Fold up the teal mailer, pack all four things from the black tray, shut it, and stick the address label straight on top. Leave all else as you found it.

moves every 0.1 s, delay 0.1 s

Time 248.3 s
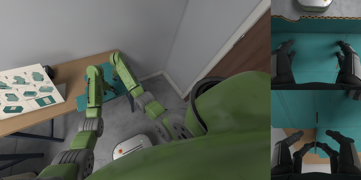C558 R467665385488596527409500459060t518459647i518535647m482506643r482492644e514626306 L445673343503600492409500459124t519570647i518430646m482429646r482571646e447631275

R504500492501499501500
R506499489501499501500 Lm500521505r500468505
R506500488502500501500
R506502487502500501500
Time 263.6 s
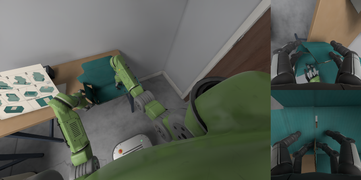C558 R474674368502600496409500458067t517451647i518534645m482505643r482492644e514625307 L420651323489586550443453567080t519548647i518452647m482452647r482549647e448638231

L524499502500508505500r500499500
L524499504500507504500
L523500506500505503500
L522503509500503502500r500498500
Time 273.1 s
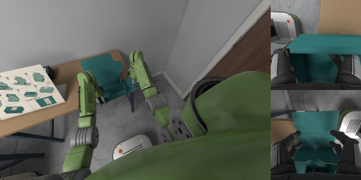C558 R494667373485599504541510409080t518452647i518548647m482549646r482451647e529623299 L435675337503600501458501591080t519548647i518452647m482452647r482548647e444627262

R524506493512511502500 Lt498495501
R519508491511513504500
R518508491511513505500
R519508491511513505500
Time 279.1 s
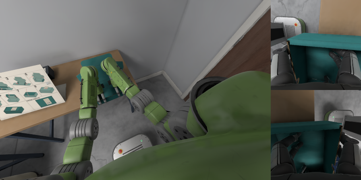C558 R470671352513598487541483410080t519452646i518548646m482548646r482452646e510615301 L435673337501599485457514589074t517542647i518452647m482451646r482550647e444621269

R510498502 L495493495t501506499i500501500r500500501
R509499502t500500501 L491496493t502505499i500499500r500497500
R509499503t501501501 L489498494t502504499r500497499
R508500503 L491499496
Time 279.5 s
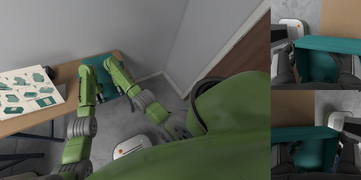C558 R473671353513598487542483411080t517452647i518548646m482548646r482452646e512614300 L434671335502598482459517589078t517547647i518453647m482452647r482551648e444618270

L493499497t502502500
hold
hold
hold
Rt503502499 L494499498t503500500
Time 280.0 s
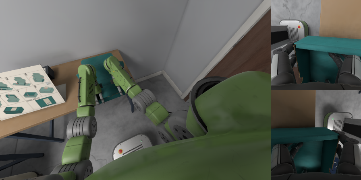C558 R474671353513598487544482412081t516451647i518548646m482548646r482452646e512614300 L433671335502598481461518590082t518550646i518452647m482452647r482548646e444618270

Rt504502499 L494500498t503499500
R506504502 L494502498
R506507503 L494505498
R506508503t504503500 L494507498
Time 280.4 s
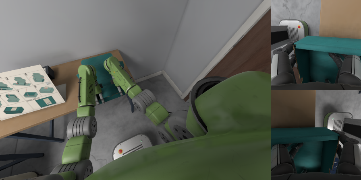C558 R474672353513598487544483412080t517452646i518548646m482548646r482452646e512614300 L433672335502598481461518590080t518548646i518452647m482452647r482548646e443618270

R506509502 L494506497
L494506497
hold
R507507502t504500501
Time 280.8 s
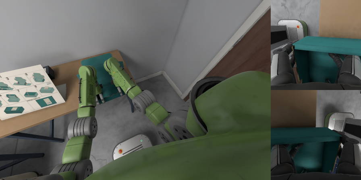C558 R473673355512599489544484412079t518453646i518548646m482548646r482453646e512616301 L433673336501599483461516591079t518547646i518452647m482452647r482548646e443619271

hold
R507507501 L495504497t503502501
R502505499499505499500t503499501 L499503500499497501500r500501501
R497503496501506499500 L503500503500498501500
R496496495504505502500t502498501r500499500 L505494502505498501500
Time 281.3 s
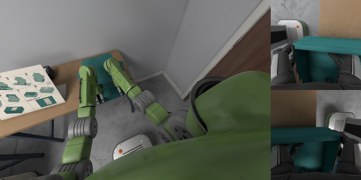C558 R473673354512599489543485411079t520453646i518548646m482548646r482453646e512616301 L433673336500599483461516591079t519546647i518452647m482452647r482547646e444620271

R497489494507503506500t502499500 L506487500511499502500t501503500
R499481493511502510500 L505480496515500503500t501502500
R502478492514501511500t498500499e521511474 L504478493517500503500t499500500
R503482493515500510500t497500500e521512473 L502482493518500504500t498499500e502510484
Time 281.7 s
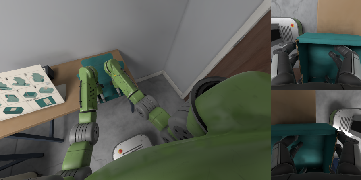C558 R471670352506600497540495409081t522452647i518548646m482548646r482452646e517620292 L435669336498600494460505592081t521549647i518452647m482452647r482548647e446623262

R502488496516500509500t497500500e510506486 L501488496518500506500e506516469
R502492498516500508500 L501492497518500507500
R503494498516500508500 L500494496516500507500
R506496499513500506500 L497496495513500506500
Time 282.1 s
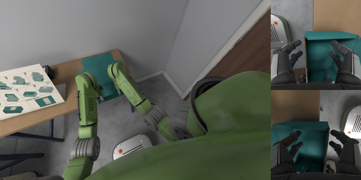C558 R472661352490597524538526411081t519452647i518548646m482548646r482452646e526624281 L435660336490596524461474588081t519549647i518452647m482452647r482548647e448629249

R508498501509500504500 L494498495508500504500
R507503503503500501500 L492503497502500501500
R505507505497500498500 L493507500497500498500
R501511506490500495500 L495510503491500496500
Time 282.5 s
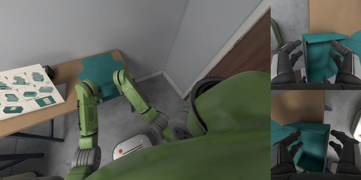C558 R474660352484592537536540416081t519452647i518548646m482548646r482452646e531628275 L433659335484592537463460584081t519548647i518452647m482452647r482548647e448633242

R499512505487500494500 L497511504487500495500t499499500
R500513503489500495500 L498512503489500496500
Rt500503501 Lt500498500
hold
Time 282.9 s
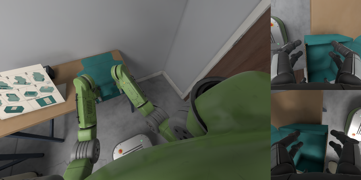C558 R473661356489596527538529412083t518449646i518548646m482548646r482452646e526625283 L431661337488596526462471588082t518550646i518452647m482452647r482548647e446630251

R500515503t500505501 Lt500496501
hold
Rt500505502 Lt500496502
Rt500505502
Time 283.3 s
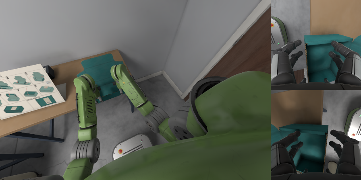C558 R473661356490596528539530413082t518450645i518548646m482548646r482452646e526625283 L431661337487596526462471588082t518550646i518452647m482452647r482548647e446630251

R501514502495500499500t500505502 L499512502496500497500
R500509504500500501500t500505502 L498507504501500499500t501496502
R498503506505500504500t500505502 L497501507506501501500
R496499510505500504500 L496497511507501502500
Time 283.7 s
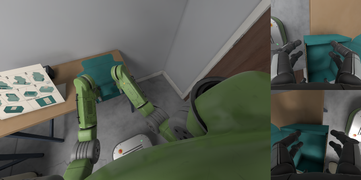C558 R474661356488594531538533414080t518453647i518548646m482548646r482452646e527626281 L431660337487595529462468587079t518547647i518452647m482452647r482548647e447631249

R494496514504500503500 L495495515506500502500
R492495518502501502500t501500500 L493495518504500501500t500501499
R492497520t501497499 L491497519t499502499
R491499521500500500500 L490499520
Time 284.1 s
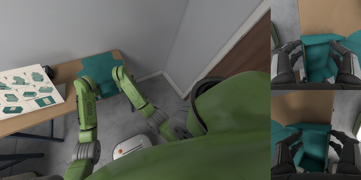C558 R472660359484591537536541416077t518456648i518548646m482548646r482452646e527627280 L430659341484591537464459584078t519545648i518452647m482452647r482548647e447632248

R491499520t500497499 L490500521
R492499517 L492500518t500501500
R494499512 L495499513
R500499500 L500499500
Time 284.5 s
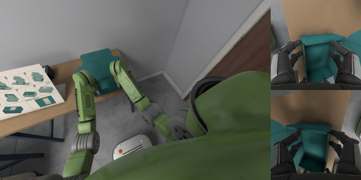C558 R468659369484592537536540416080t519452647i518548646m482548646r482452646e522625288 L425659351484591537464459584080t518547647i518452647m482452647r482548647e445630257

R505499489 L505499489
R505500489 L505499489
hold
L500500499
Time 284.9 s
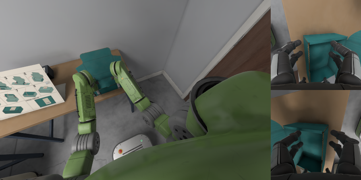C558 R468659368484591538536541416080t519452647i518548646m482548646r482452646e523626286 L426659350484591538464459584080t518548647i518452647m482452647r482548647e446631255

hold
hold
hold
R501498497
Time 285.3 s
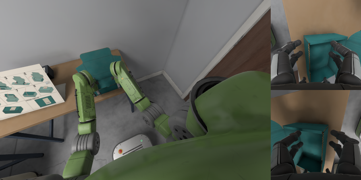C558 R468659368484591537536541416080t519452647i518548646m482548646r482452646e523626286 L426659350484591538464459584080t518548647i518452647m482452647r482548647e446631255

R501497496 L501498497
R501498496
R501499498
hold
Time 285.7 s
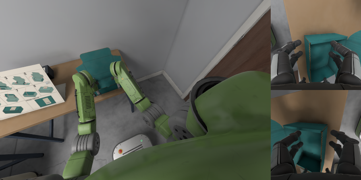C558 R468659367484591538536541416080t519452647i518548646m482548646r482452646e523626286 L426658349484591538464459584080t518548647i518452647m482452647r482548647e446631255

hold
hold
R510485500 L496483494500499500500t500505500i500496500m500496500r500504500
R521472503499500500500 L491469489500496499500
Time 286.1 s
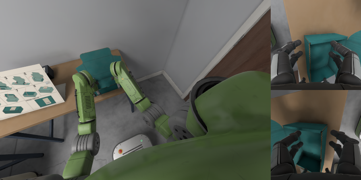C558 R469659367484591538536541416080t519452647i518548646m482548646r482452646e523626286 L426658349484591538464459584080t518548647i518452647m482452647r482548647e446631255

R532478510497500499500 L487472486499486496500
R541492519495500497500 L483484485498475494500
R545498524494500497500 L480492485498468492500
R547499525494500497500 L478496485498465491500
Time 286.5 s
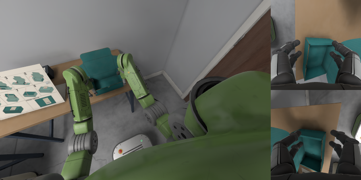C558 R482651372486593534537537415080t519452647i518548646m482548646r482452646e526622289 L420648344482592533445462575088t518552647i518448647m482448647r482552647e444626257

R547500524494500497500 L478496484498464491500
R547499524494500497500 L478496484498464491500
R546499524494500497500 L477496484498465491500
R543499522495500497500 L477496483497465491500
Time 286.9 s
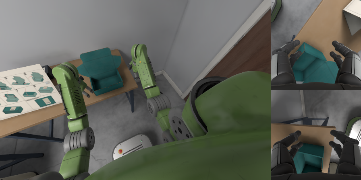C558 R502651382489596524538527412080t519452647i518548646m482548646r482452646e530617298 L410647337480596520410474535089t518553647i518448647m482448647r482552647e440623259

R527499513497500498500 L477496484497464491500
R509499503 L477497484498464491500
L477496483498465491500
L477496482498465491500
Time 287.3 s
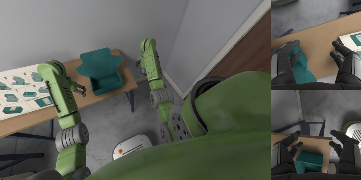C558 R515651388491598519539521410080t519452647i518548646m482548646r482452646e533613304 L400645330487599508402488483089t518553647i518448647m482448647r482552647e434618261

L477496483498464491500
L479497484498467492500
L487498490499480495500
L496499496
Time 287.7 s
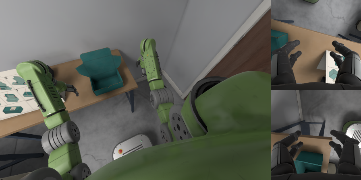C558 R515651388491598519539521410080t519452647i518548646m482548646r482452646e533614304 L391644324497600501420498440089t518553647i518448647m482448647r482552647e428610261

L500499499500499500500
L501499499
hold
hold
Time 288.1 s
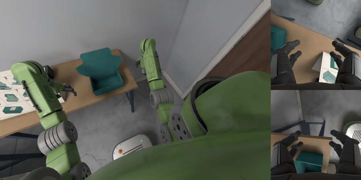C558 R514651388492598519539521410080t519452647i518548646m482548646r482452646e533614304 L389644322500600500428500431089t518553647i518448647m482448647r482552647e427609261

R500496499e500497502 L500497499e500496501
R500491499e500491502 L501491499e500491501
R501485499e500485501 L501484499e500486501
R501480499e500480501 L501480498e499481501
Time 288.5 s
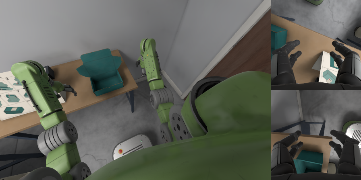C558 R514651388492598519539521410080t519452647i518548646m482548646r482452646e533614304 L389644322500600500428500431089t518553647i518448647m482448647r482552647e427609261

R501475499e499477502 L500475498e499476501
R500471499e499474503 L500471499e499472502
R500473499e499475502 L500473499e499474502
R500477499e499477501 L500477499e499478501
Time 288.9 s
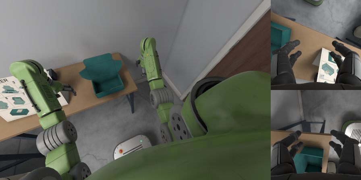C558 R515650388492598519539521410080t519452647i518548646m482548646r482452646e533613304 L389643322500600500428500431089t518553647i518448647m482448647r482552647e427608261

R500478499e500478501 L500477499e499478501
R500477499e500478502 L500477499e499478501
R501478499e500478501 L501478499e499479501
R501479499e500479501 L501479499e499479501
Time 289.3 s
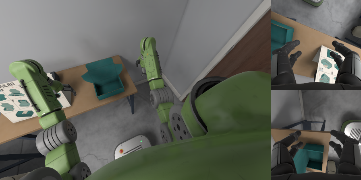C558 R514649388492598519539521410080t519452647i518548646m482548646r482452646e533614304 L389642322500600500428500431089t518553647i518448647m482448647r482552647e427609261

R500479499e499479501 L501479499e499480501
R500478499e499479502 L500478498e499479501
R500477498e499479501 L500477499e499479501
R501478498e500479501 L500479499e499480501
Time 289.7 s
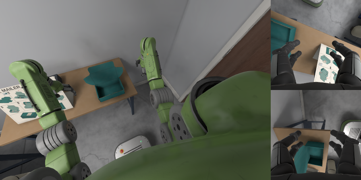C558 R514649389492598519539521410080t519452647i518548646m482548646r482452646e533614304 L389642322500600500428500431089t518553647i518448647m482448647r482552647e427609261

R501480499e500479501 L501480499e499480501
R500480499e499479502 L501479498e499480501
R500481499e499481501 L500481499e499482501
R500486499e500484501 L500486499e499486501
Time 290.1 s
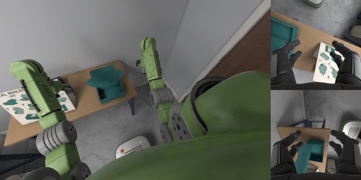C558 R514649388492598519539521410080t519452647i518548646m482548646r482452646e533614304 L389642322500600500428500431089t518553647i518448647m482448647r482552647e427609260

R501493499e500490500 L500492499e500492501
Re500496500
L501500499
R500498499
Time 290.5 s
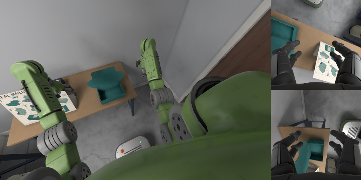C558 R515651388492598519539521410080t519452647i518548646m482548646r482452646e533613304 L389643322500600500428500431089t518553647i518448647m482448647r482552647e427608261

hold
hold
B500502498
B502507493
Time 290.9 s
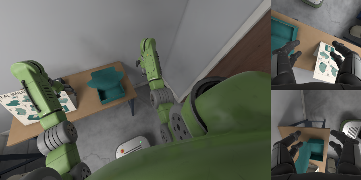C558 R515651388492598519539521410080t519452647i518548646m482548646r482452646e533613304 L389644322500600500428500431089t518553647i518448647m482448647r482552647e427608260

B505514487
B508522480
B511529472
B514536466
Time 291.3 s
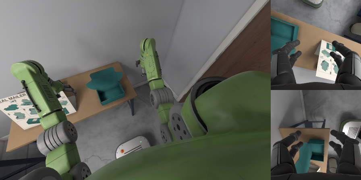C558 R514651389491598519539521410080t519452647i518548646m482548646r482452646e532613304 L388643322500600500428500431089t518553647i518448647m482448647r482552647e427609260

B517542460
B519547455
B521551450
B523555447
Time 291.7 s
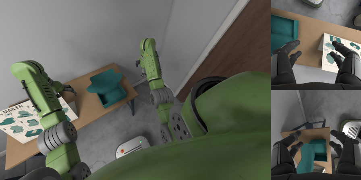C558 R514650389491598519539521410080t519452647i518548646m482548646r482452646e533613304 L389643322500600500428500431089t518553647i518448647m482448647r482552647e427609261

B524559443
B525561441
B526562440
B527563439
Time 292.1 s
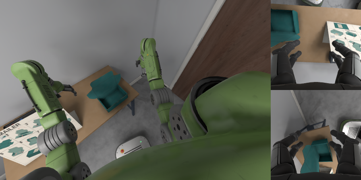C558 R514650389491598519539521410080t519452647i518548646m482548646r482452646e535613305 L389643322500600500428500431089t518553647i518448647m482448647r482552647e430608260

B526563439
B526561440
B525559443
B523556446
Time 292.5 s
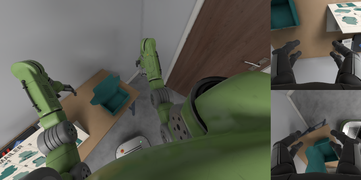C558 R515650389492598519539521410080t519452647i518548646m482548646r482452646e536613305 L389644322500600500428500431089t518553647i518448647m482448647r482552647e431608260

B521552449
B520548453
L503498499 B517543459
B514537465
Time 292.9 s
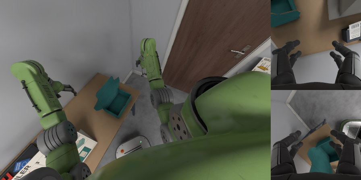C558 R515650389492598519539521410080t519452647i518548646m482548646r482452646e534613304 L390644322500600500428500431089t518553647i518448647m482448647r482552647e428608261

B512531471
B509524477
B506516484
B503509491
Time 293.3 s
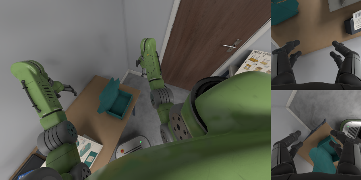C558 R515650388492598519539521410080t519452647i518548646m482548646r482452646e535613304 L390644322500600500428500431089t518553647i518448647m482448647r482552647e430608260

hold
hold
hold
hold
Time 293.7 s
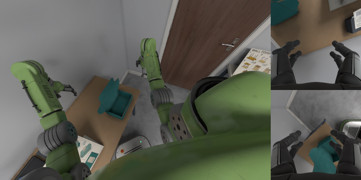C558 R515650388491598519539521410080t519452647i518548646m482548646r482452646e533613304 L389643322500600500428500431089t518553647i518448647m482448647r482552647e427608260

hold
hold
L485510480500494500500e498505490
L472520461500488500500e497508478
